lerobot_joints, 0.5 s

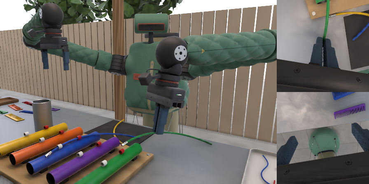R joints 113 42 -92 107 111 -98 67, 697 -137 1054, 0 0 -100, 0 -100 0, 110. L joints 117 58 -115 101 102 -75 8, 807 376 911, 16 -10 -98, -53 -85 0, 4. Torso joints 465. Camera 1313 586 1127, -86 -46 -20, -47 88 0
{"right_j1.pos": 113.3, "right_j2.pos": 41.8, "right_j3.pos": -91.9, "right_j4.pos": 107.2, "right_j5.pos": 110.6, "right_j6.pos": -97.8, "right_j7.pos": 66.5, "right_grip.pos": 100, "left_j1.pos": 116.9, "left_j2.pos": 57.9, "left_j3.pos": -114.7, "left_j4.pos": 100.5, "left_j5.pos": 101.8, "left_j6.pos": -75.1, "left_j7.pos": 7.6, "left_grip.pos": 4, "t1.pos": 464.9}

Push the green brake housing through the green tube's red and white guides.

{"right_j1.pos": 113.3, "right_j2.pos": 41.8, "right_j3.pos": -91.9, "right_j4.pos": 107.2, "right_j5.pos": 110.6, "right_j6.pos": -97.8, "right_j7.pos": 66.5, "right_grip.pos": 100, "left_j1.pos": 116.8, "left_j2.pos": 57.7, "left_j3.pos": -115.1, "left_j4.pos": 100.7, "left_j5.pos": 100.7, "left_j6.pos": -74.8, "left_j7.pos": 12.3, "left_grip.pos": 0, "t1.pos": 465.3}
